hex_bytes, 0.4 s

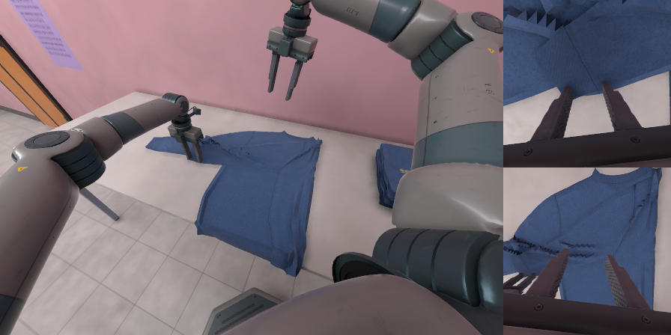R 98 237 594, -9 99 13, 81 15 -56, 60. L -262 526 568, 1 100 3, 93 0 -38, 50. Base. Head -24 46. Camera 1341, 0 72 69, 100 0 0

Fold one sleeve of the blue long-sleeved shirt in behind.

8008008008008008008787FC8267FF7ED809800AFD800800800800800
